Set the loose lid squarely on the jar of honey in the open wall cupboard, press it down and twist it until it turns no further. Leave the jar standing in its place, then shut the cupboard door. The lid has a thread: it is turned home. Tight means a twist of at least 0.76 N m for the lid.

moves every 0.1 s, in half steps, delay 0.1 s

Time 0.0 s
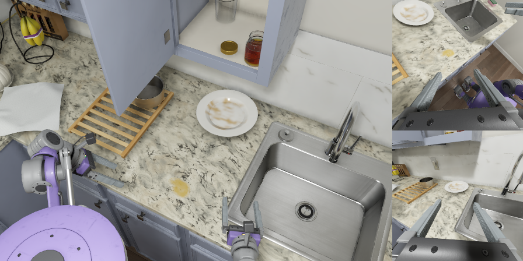C553 R520741362503531595599515492080e427739259 L428744385562578507541475412080e404733290

hold
R500496500 L500496500
R500488500e500488498 L500488500e498488500
R500474500e499474496 L500476500e498474498
R500464500e501462496 L500464500e497462496
R500456500e502460498 L500454500e496458501
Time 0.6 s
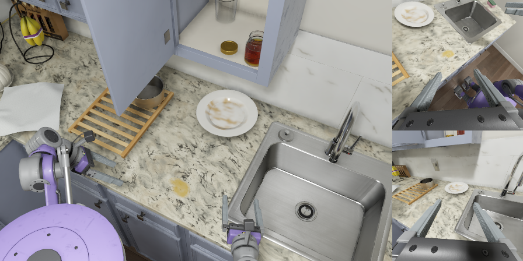C553 R520735362503531595599515492080e428735259 L427739385563578507541475412080e404728290

R500446500e504458501 L500446500e497458507
R500450502e504460501 L500450500e499460504
R500456502e502462500 L500456502e498462502
R500462500e500464500 L500462502e500462498
R500460500e500462502 L500460500e500462498
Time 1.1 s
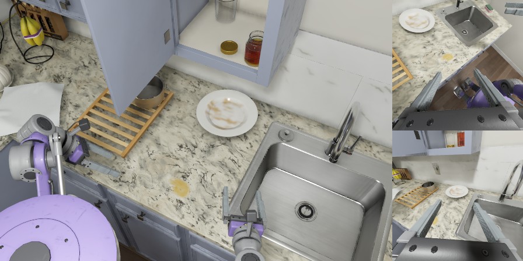C553 R520723362503531595599515492080e428724259 L427726386562578507541475412080e403717291

R502458500e500462502 L502458500e502460498
R502456502e500462502 L502456500e502460500
R500458502e498462502 L500460502e502460498
R500458502502500500500e498462502 L500460502e504460497
R500458500e496462503 L500460500502500500500e504460497
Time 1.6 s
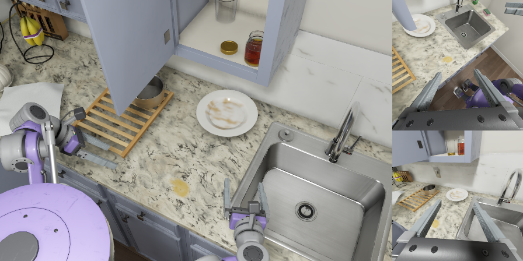C553 R521711362503531595599515492080e428714260 L428714386563578507541475412080e403707292

R500458500e497462505 L500458500e504458497
R500458500e497462505 L500458502e504456497
R500458502e497462507 L500458502e504458499
R500460502e497466507 L500460502e506460499
R500468500e496472509 L500466500e506464497
